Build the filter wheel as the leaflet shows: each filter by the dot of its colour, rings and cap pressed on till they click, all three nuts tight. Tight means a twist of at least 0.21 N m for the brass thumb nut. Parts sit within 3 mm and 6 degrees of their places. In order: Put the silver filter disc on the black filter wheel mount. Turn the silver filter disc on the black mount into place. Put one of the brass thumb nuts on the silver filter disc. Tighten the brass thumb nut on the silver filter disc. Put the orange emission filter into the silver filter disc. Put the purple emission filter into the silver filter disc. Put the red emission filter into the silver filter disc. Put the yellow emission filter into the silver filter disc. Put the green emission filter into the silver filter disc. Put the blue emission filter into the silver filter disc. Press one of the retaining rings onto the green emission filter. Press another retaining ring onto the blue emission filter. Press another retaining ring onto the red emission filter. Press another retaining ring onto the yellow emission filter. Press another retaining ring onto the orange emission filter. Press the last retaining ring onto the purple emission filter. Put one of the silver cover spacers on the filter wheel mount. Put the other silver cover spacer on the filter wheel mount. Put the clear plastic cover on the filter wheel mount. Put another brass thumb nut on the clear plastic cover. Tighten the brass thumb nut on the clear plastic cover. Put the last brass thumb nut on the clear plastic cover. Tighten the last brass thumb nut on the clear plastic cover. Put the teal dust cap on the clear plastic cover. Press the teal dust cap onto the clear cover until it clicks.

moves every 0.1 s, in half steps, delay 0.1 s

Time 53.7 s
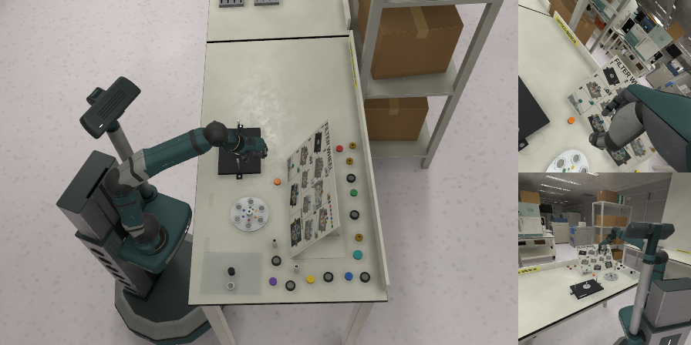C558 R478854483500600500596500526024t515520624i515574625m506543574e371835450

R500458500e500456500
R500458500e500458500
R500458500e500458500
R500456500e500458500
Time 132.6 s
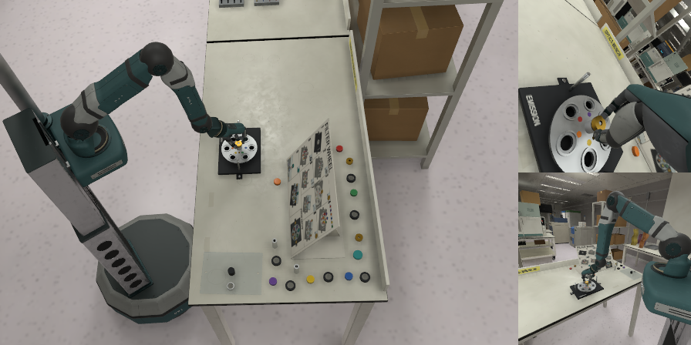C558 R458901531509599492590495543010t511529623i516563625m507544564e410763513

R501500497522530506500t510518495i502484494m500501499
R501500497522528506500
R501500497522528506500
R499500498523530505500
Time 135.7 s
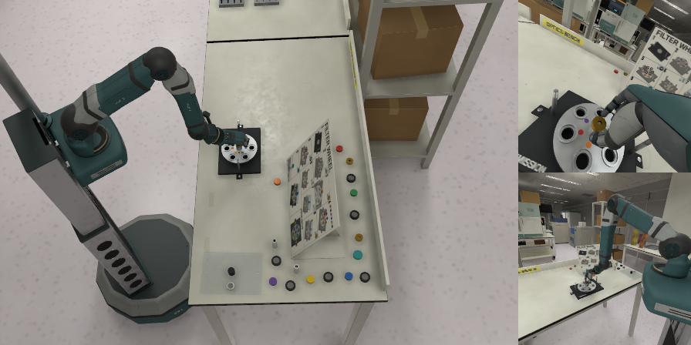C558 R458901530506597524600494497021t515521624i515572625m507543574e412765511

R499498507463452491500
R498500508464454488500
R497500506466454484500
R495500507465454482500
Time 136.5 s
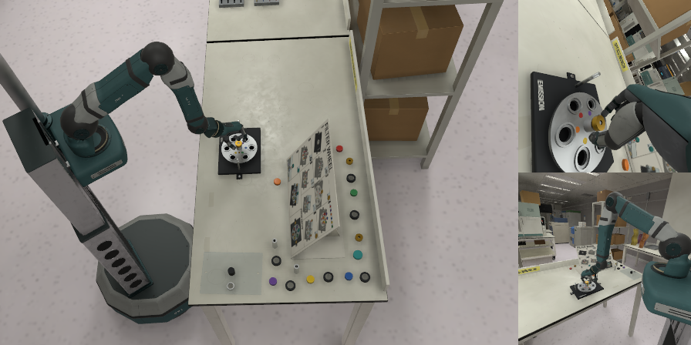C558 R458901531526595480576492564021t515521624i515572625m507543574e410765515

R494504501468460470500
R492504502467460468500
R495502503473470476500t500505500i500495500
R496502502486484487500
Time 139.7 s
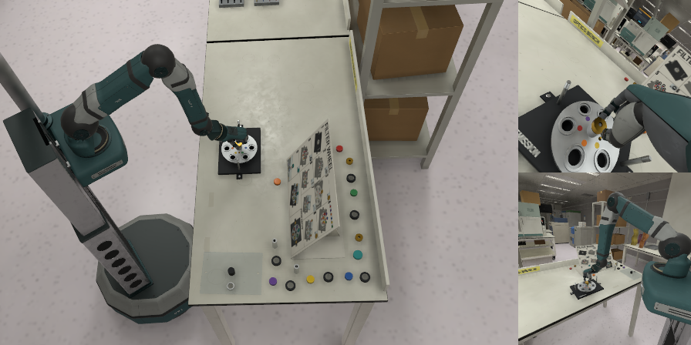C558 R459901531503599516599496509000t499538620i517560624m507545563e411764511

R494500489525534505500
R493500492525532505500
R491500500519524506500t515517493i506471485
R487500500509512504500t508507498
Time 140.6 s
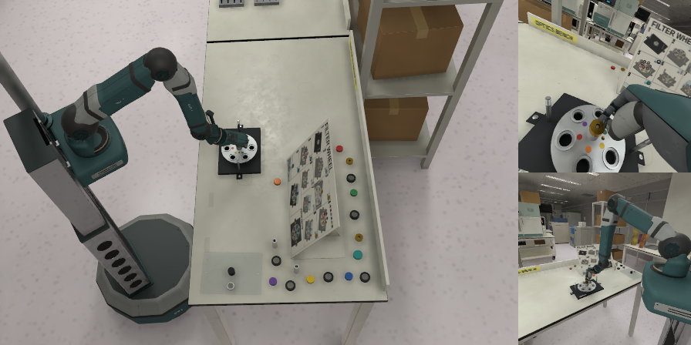C558 R460901530505595532599499485000t509556615i517555623m507545563e412765510

R487476505t502474509i499510501m499498508
R487468505t501466509i499519502m499499509
R493476504t502469507i498520502
Rt505482502m500500505
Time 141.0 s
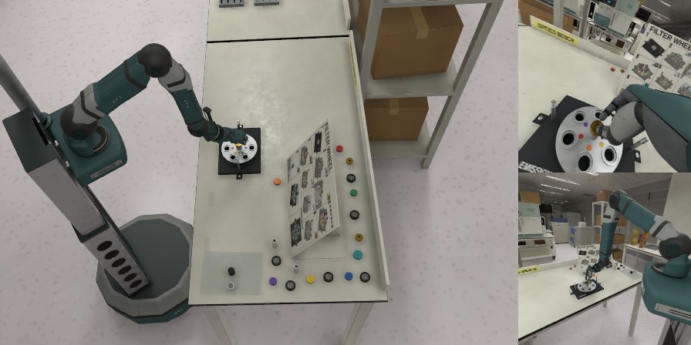C558 R458896530505595532599500486009t510531623i516566625m506543571e410761510

R503498501m500500502
R500498500m500500502
hold
R500500500
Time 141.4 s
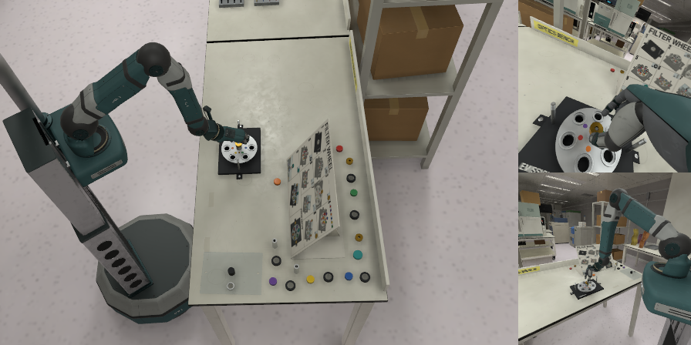C558 R458895530505595532599500486025t515520624i515574625m506544574e409760509

hold
hold
hold
hold
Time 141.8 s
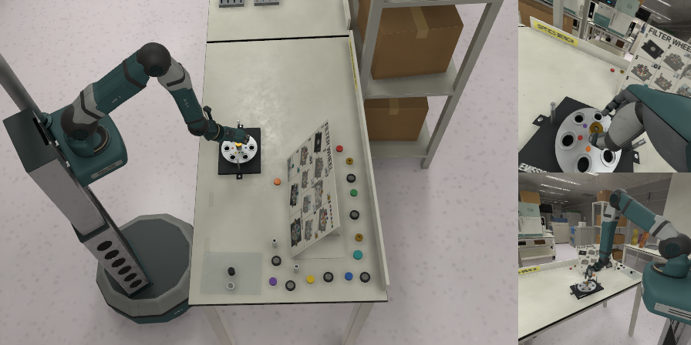C558 R458895530505595532599500486025t515519624i515575625m506544574e409760509

hold
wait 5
R498500501
hold
hold
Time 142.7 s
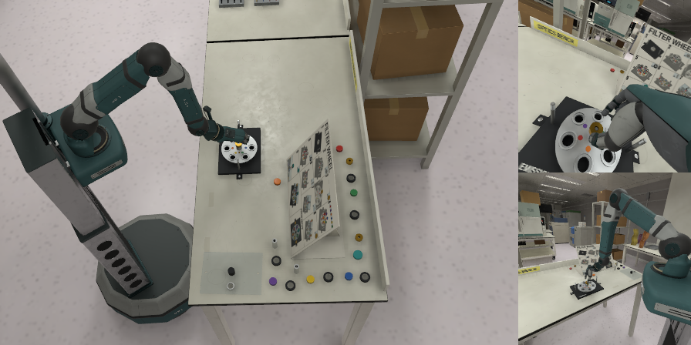C558 R458895530505595532599500486025t515519624i515575625m506544574e409760509

hold
R501504502490488499500
R502508504480476497500
R501512506478472498500
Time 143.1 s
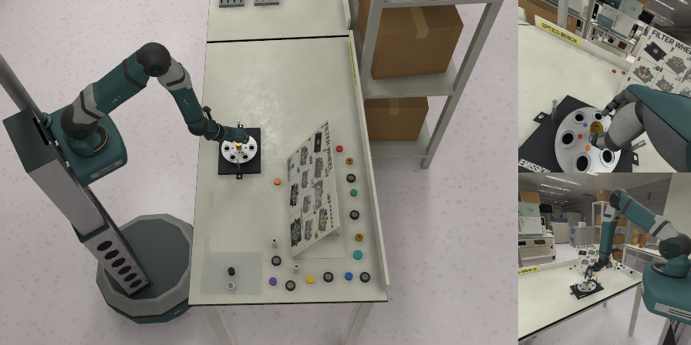C558 R458896530504596528600499492025t515519624i515575625m506544574e409760510

R500512504478472498500
R500512504478470498500
R500512504477470499500
R500512504478470498500
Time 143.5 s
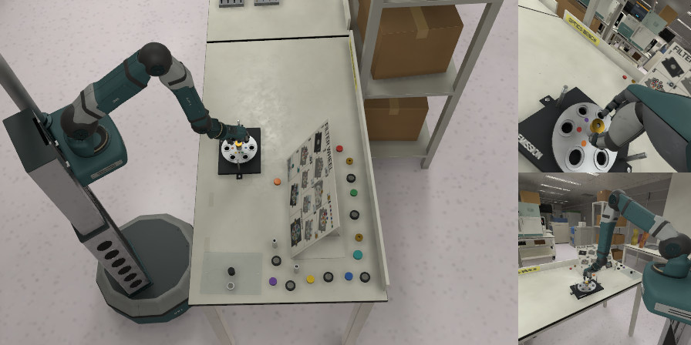C558 R458899531500599512599498513025t515519624i515575625m506544574e410761511

R500510504480472497500
R499506503487482498500
hold
hold
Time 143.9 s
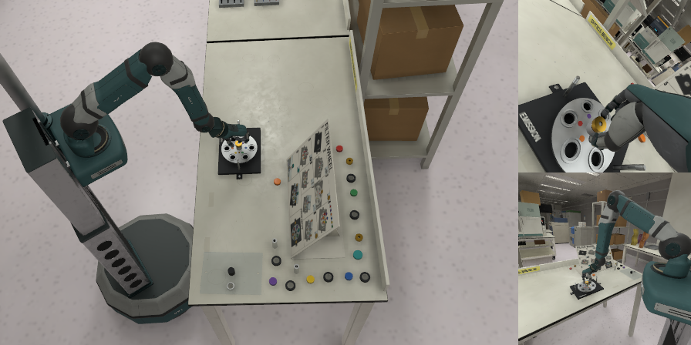C558 R458900531501600500596499529025t515519624i515575625m506544574e410763512

R499500503487482493500t500501500i500499500
R497500504476462486500t500505500i500495500m500500499
R496500505472454481500t500500501i500499500m500500499
R496500505471456480500t500506499i500494499
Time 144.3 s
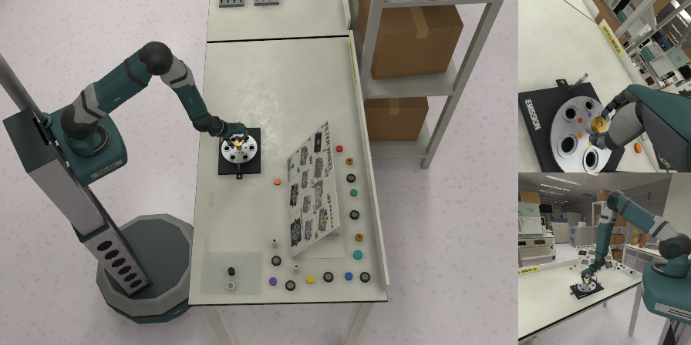C558 R458900531508599490589497546022t515522624i515572625m506544574e410763513

R495502503471456477500t500499500i500501500m500500501
R493502504472456474500t500501500i500499500m500500501
R493502504473458471500t500498501i500501501
R492504502472460470500
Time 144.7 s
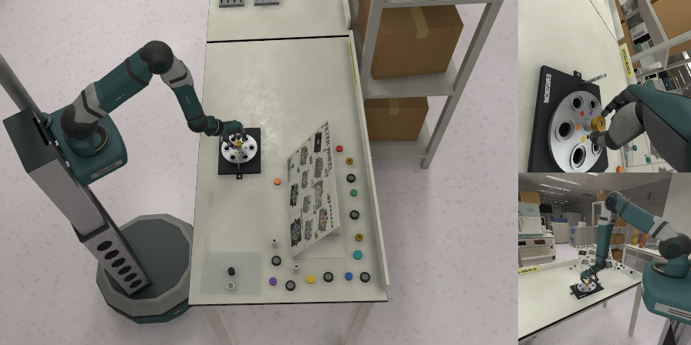C558 R458900531530592475569496572020t515522624i515572625m506543574e410764515

R494504501473462467500
R492504502474466469500t500506500i500494500
R496502500484478479500i500493500
R497502499493492492500t500506500i500493500
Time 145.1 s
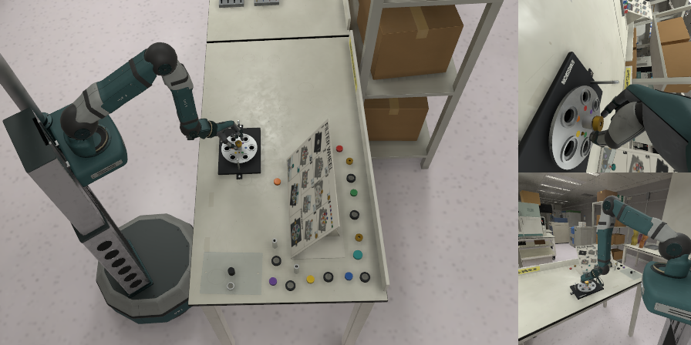C558 R457900531556577470548499588018t515524625i515569626m506543574e411769518

Rt500505500i500493500
Rt500506499i500492498
Rt501517495i503481494m500500497
Rt503528489i505471487
Rt503532486i506468485m500500497
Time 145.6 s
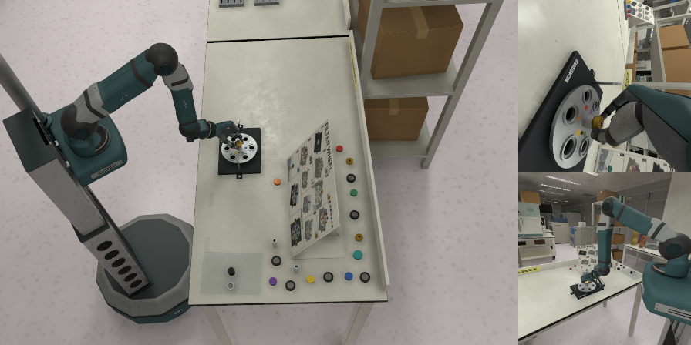C558 R457900531558576470547500588012t515527625i515564626m506543574e412770519

R500500500501502502500t504533486i506467484m500500497
R500500500509510509500t504534485i504466483m500500497
R500496500517520518500m500500497
R501496502520524521500i507467484m500500497
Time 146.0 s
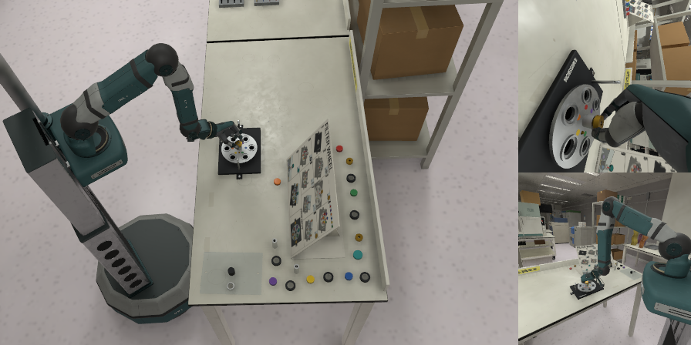C558 R458901531553579470551498586009t514529624i515563625m506544569e412768518

R501496502521526523500m500500497
R503496501520526521500
R503496501522528520500t508533486m500500497
R502496499522528520500
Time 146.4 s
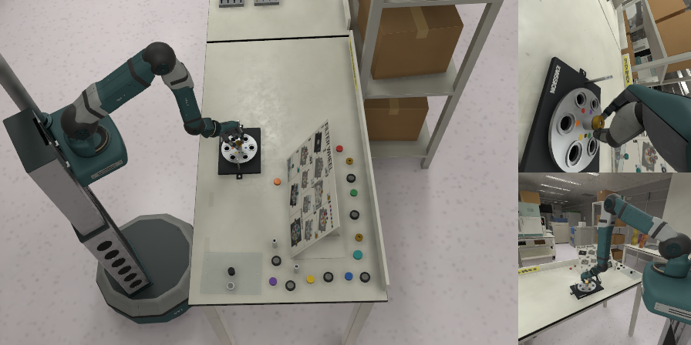C558 R458901531538589474565495576008t512530624i515562625m506544566e411766516

R502496499521530518500
R502496499521530518500t511533485i506469484m500501498
R501496497522530515500
R501496497522532515500t514533486i506470485
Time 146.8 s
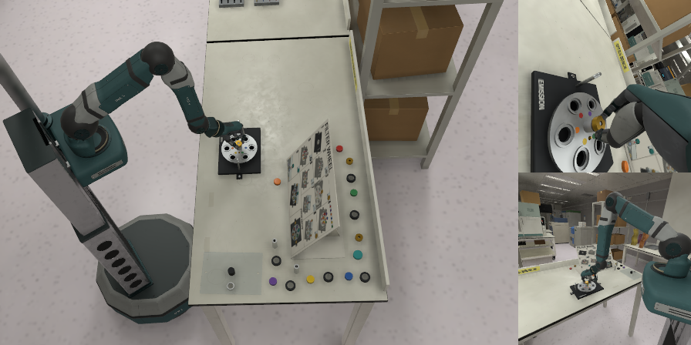C558 R458901531520597484581493558008t508530623i516561625m506544564e410764514

R500496496522532515500
R500496496523532513500t517533486
R500498496522532511500
R497498495522532511500t520533486
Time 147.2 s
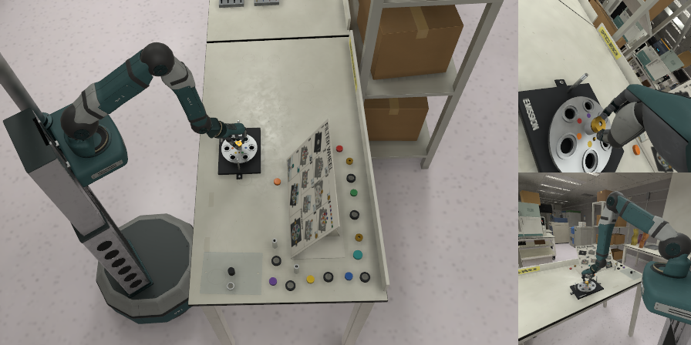C558 R458901531510599495591493540007t505531623i516561625m506545563e410764513

R497498495522532511500
R497498495524534510500t514530487i505470484
R496498493525534509500
R495500491524534507500
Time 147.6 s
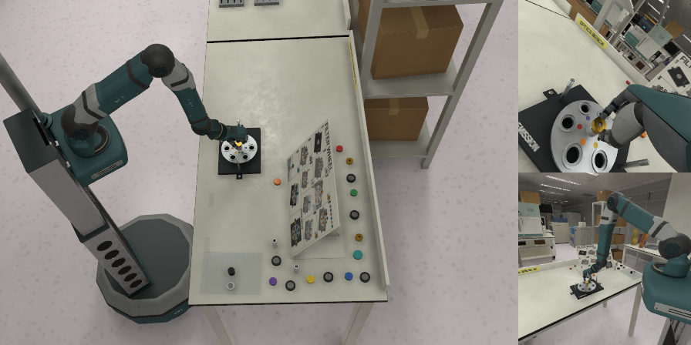C558 R458901531504599510598495518005t501533621i517561625m506545563e411764512

R494500489524534507500
R494500489523532505500t519523492i504471485
R493500490523530505500
R492500498515520503500t517515495
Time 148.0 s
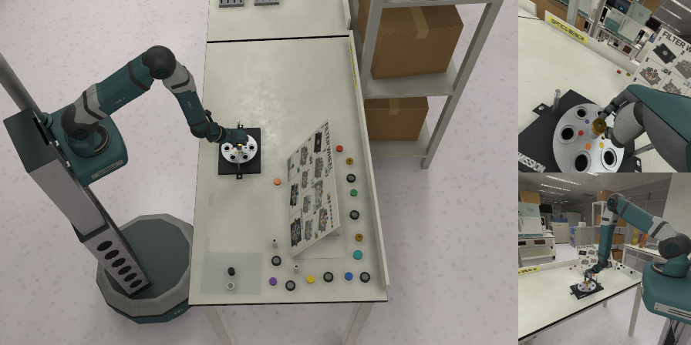C558 R459901530504596526600498494000t500544617i517559624m506545563e412765510

Rt511508497i505471485
Rt509506499
hold
R484498504i505472485
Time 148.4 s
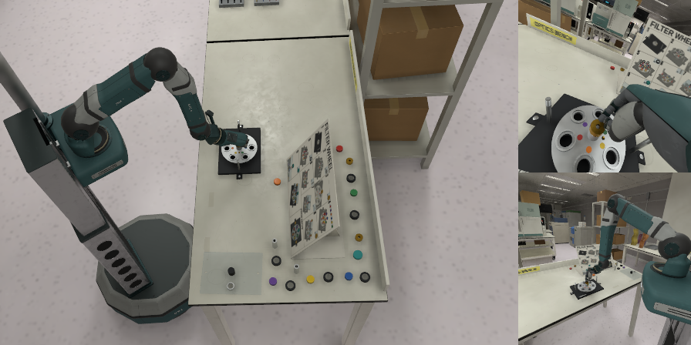C558 R460900530506594533599499485000t509555614i517555623m507545563e412765510

R484490504t507499502i503480491m500500502
R485480506t504485507i500497499m500499504
R485472506t504466509i498517501m500499506
R488474504t506467508i498521502m500498509
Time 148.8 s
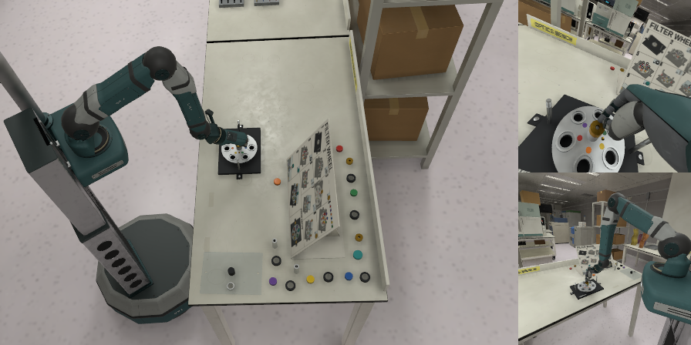C558 R459899530506594533599499485000t509552617i517554624m507545564e411763510

R498482501
Rm500500505
hold
R501500502500500500500
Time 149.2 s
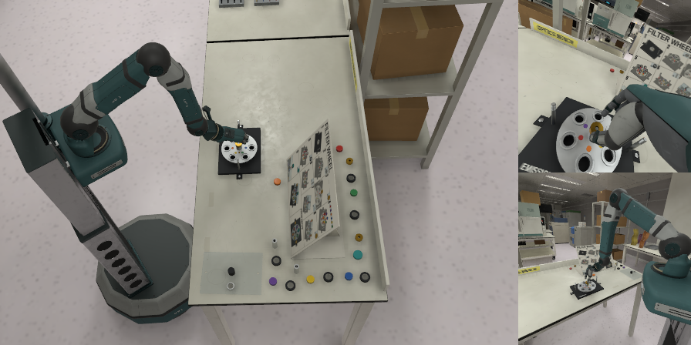C558 R458895530505594533599500485024t515520625i515574626m507544573e409760509

hold
hold
R500500500
hold
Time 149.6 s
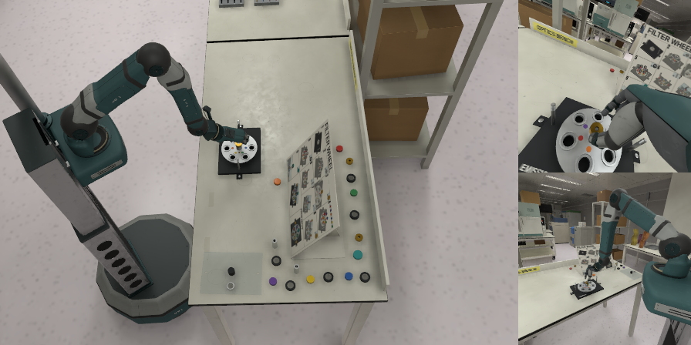C558 R458895530505594533599500485025t515519625i515574626m507544574e409760509

hold
hold
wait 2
R499504503490488499500
R500508504481476499500
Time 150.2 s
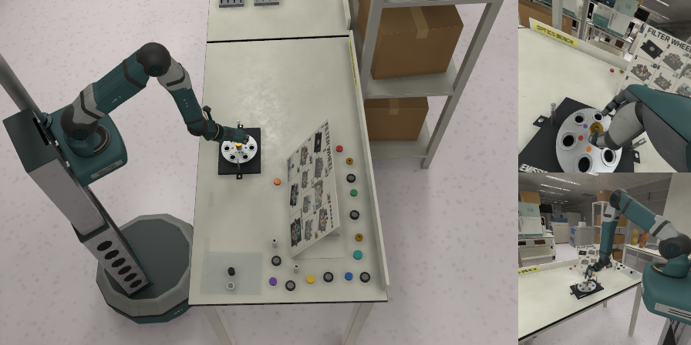C558 R458895530505595530599499488025t515519625i515574626m507544574e409760510

R501512506477470499500
R500512504477470499500
R500512504477470499500
R500512504477470499500
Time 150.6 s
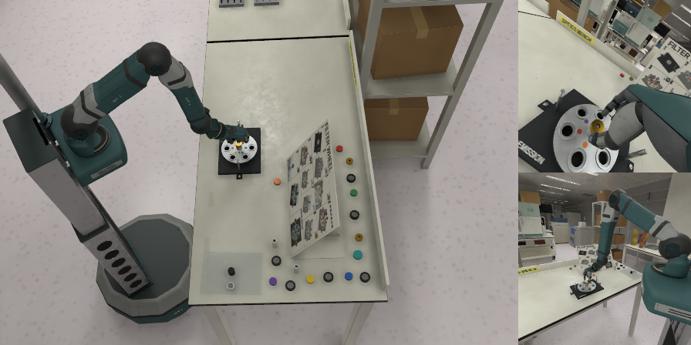C558 R458898531501599516600498507025t515519625i515574626m507544574e409761511

R500512504478470498500
R500510504480472497500
R499508503486482499500
hold
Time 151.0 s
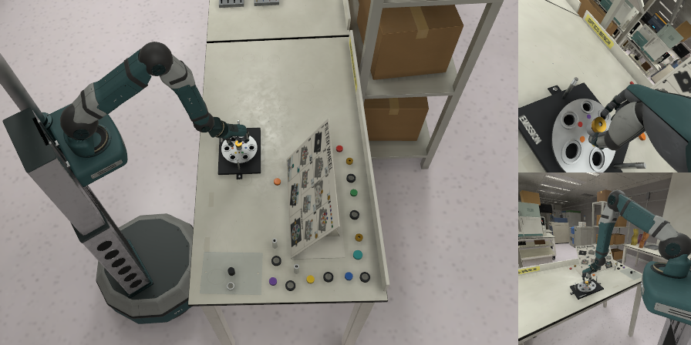C558 R458900531500600501596500528025t515519625i515574626m507544574e410762512

hold
R500498500500500500500
Rt500503500i500498500
Rt500502500
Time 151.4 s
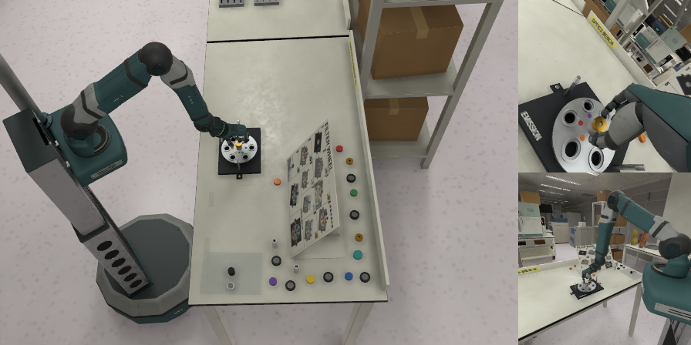C558 R458900531500600500596500529025t515519625i515574626m507544574e410762512

hold
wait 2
R499500503489480492500
R497500504476462486500i500499500
R496502505470454482500
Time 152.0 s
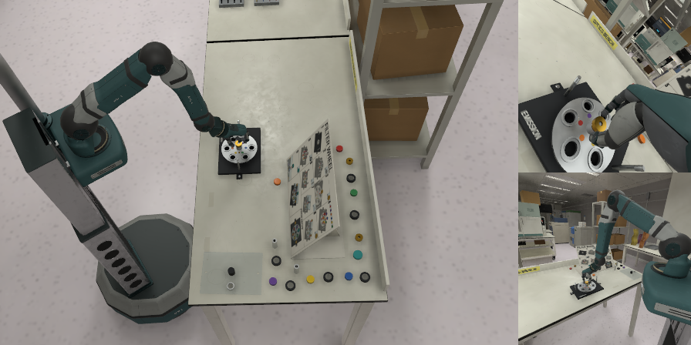C558 R458900531502600497594499534022t515521625i515573626m507544574e410762513

R495502503471454480500
R495502503471454477500
R493502504471456477500
R493504504472458474500
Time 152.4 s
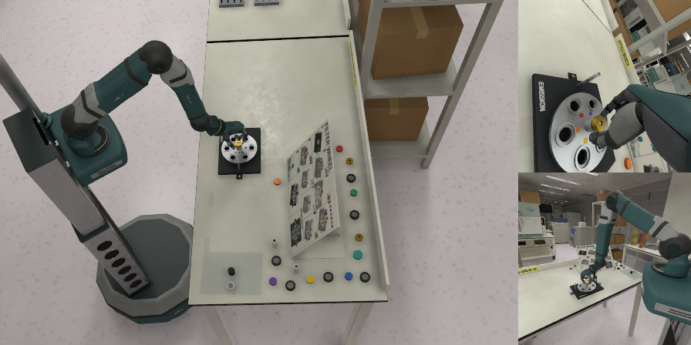C558 R458900531523595477574498567022t515521625i515572626m507544574e410764515

R493504504474462473500t500505500i500494500
R496502502483476482500
Rt500505500i500494500
Rt500505500i500494500
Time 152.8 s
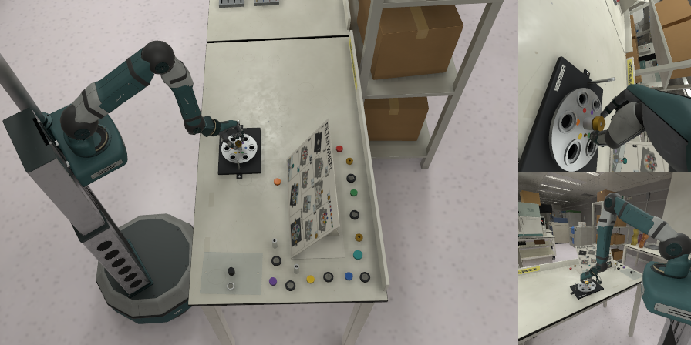C558 R457901531542586471558500582017t515524625i516568626m507544574e410766517

Rt500500499i500494500
Rt500506498i500493498
Rt501518495i502483494m500500498
Rt503530490i505473488m500500497
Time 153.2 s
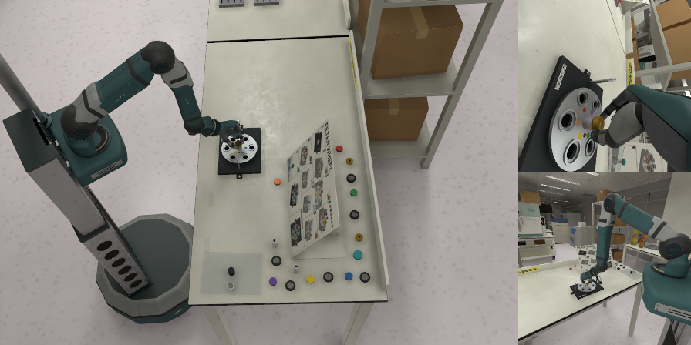C558 R458901531542586471558500582013t515526624i515564626m507544574e410766517

R499498498501502502500t504533487i506470486
R500498500507510510500t504535485i506468484m500500497
R502496499514520517500t504534486m500500497
R503496501518526520500m500500497
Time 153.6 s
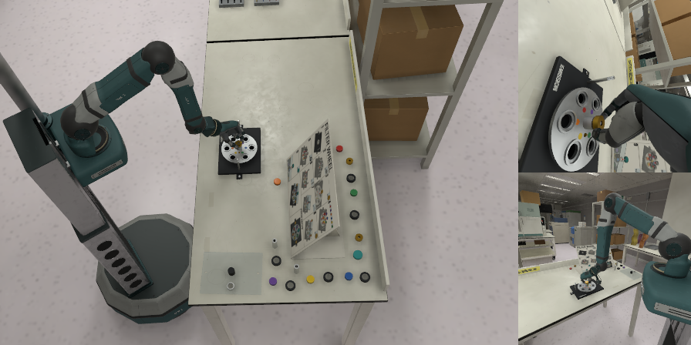C558 R458901531537588472562499579010t513529624i516563625m507544570e410766517

R502496499518528520500t507533486m500500497
R502496499519530519500
R501496497519532519500t510534485i505470485m500500497
R501496497518532517500
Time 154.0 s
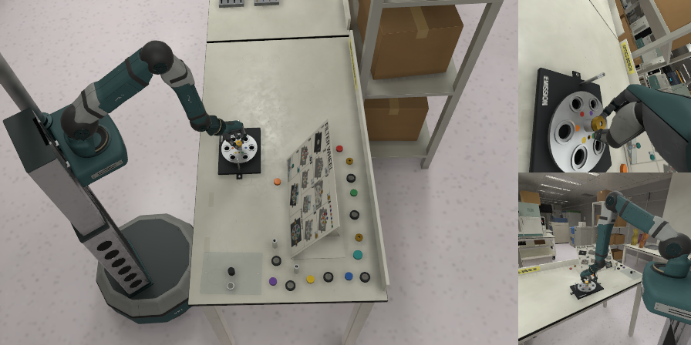C558 R458901531520596478577499564009t509529624i517561625m507544567e410764515

R501496497518530516500t513534486m500500497
R499496498512520509500
Rt516533486m500501498
hold
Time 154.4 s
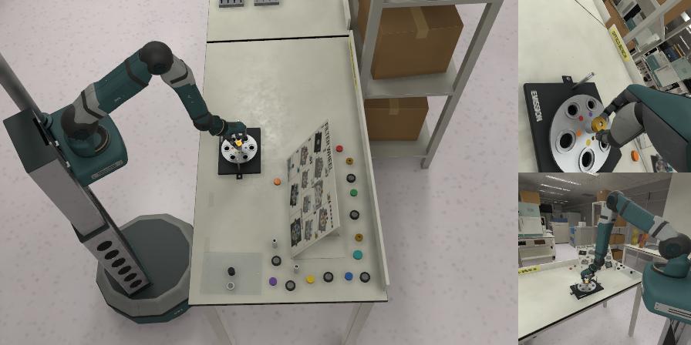C558 R458901531509599486586499551009t506529623i516561624m507544564e410763514

hold
Rt509518495i502485494
Rt499500500i500499500m500499501
Rt500498500i500502500
Rt501496500i500504500
R500498496t505491500i500508500m500500502
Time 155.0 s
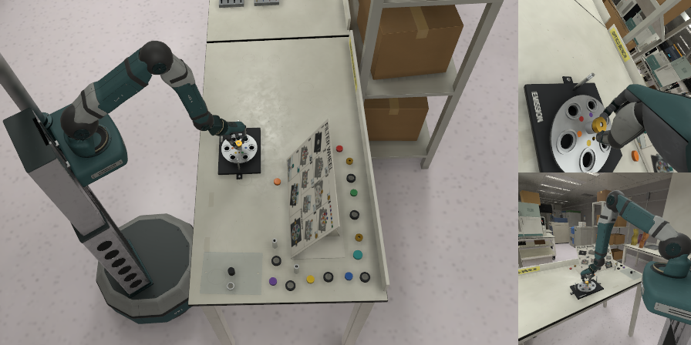C558 R458901532509599486586500551012t504527623i515563625m507544564e410763514

Rt508492500i500510500m500499506
Rt508495501i500507501m500500506
Rt506500501i500502501m499500506
R512488489500504500500m499500505
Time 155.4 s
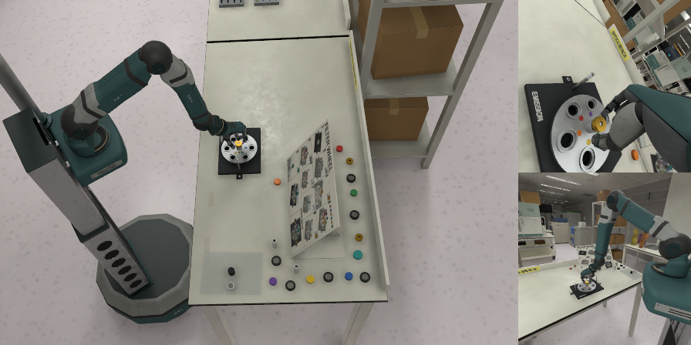C558 R458900531508599486586500550024t513519624i515573625m507544570e409762514

R529468470500508500500i500499500
R549466453500514500500m500500502
R566486437500518500500m500500501
R576504427500520500500t501499500i500501500
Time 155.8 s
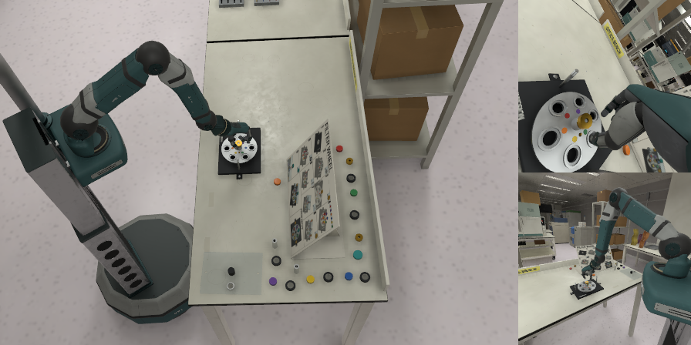C558 R463896526508599486589500546022t515521624i515572626m506543573e409759509

R581512422500520500500
R580512420500518500500t500499500
R580510420500516500500
R580510420499516498500t500499500i500501500
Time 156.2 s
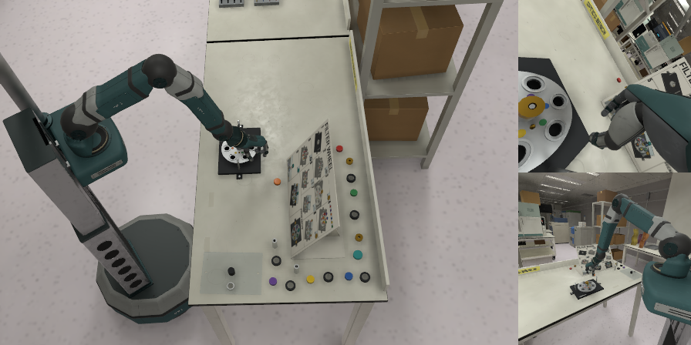C558 R481898508505599485595500531023t515520624i516573626m506543574e415767498

R580512420499516498500
R561510437500512500500
R530504468
hold
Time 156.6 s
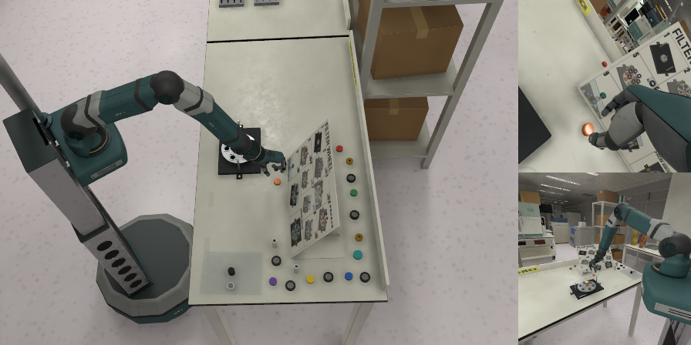C558 R494900495503599485598501522024t515519624i516574626m506543574e418773492

hold
hold
hold
hold
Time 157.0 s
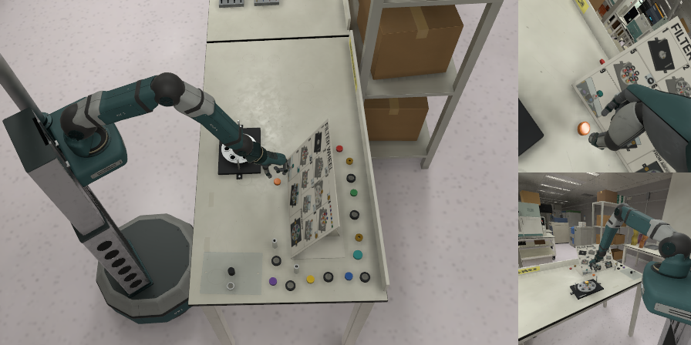C558 R495900494503599484598500522025t515519624i516574626m506543574e419773491

hold
R499528498
R501554497
R501556497
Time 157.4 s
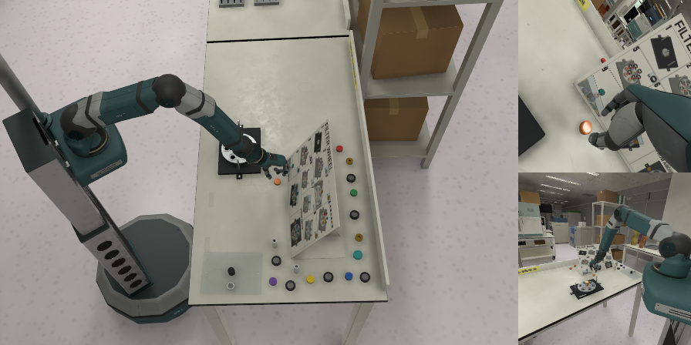C558 R495904493503599484598501521025t515519624i516574626m506543574e419774491

R502538499
R500524500
R500516500
R500510500
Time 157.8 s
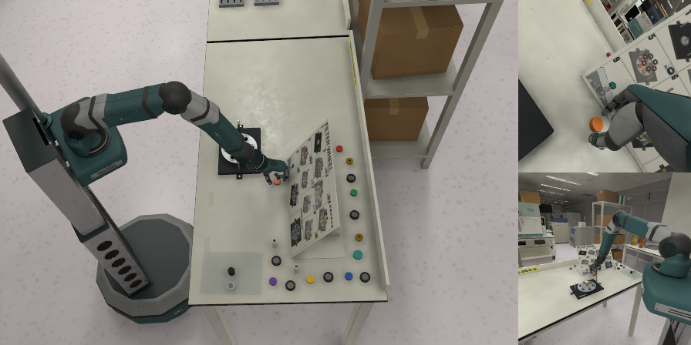C558 R495911493503599484598500521025t515519624i516574626m506543574e422782491

hold
hold
R500500500500500500500t500505500i499495500
R500500500
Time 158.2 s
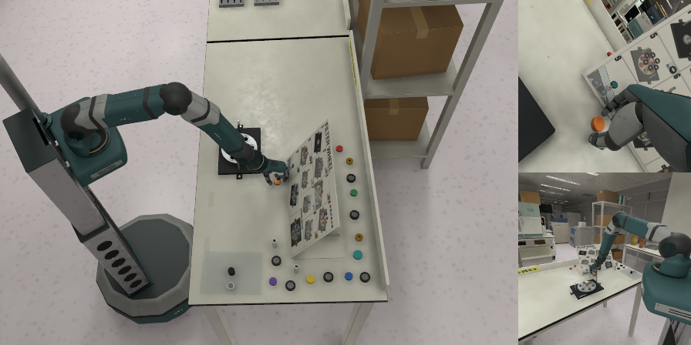C558 R495912493503599484598500521024t515520624i515574626m506543574e422783491

Rt500505500i500495500
Rt500504500i500494500
Rt500504500i500494500
Rt500504500i500494500
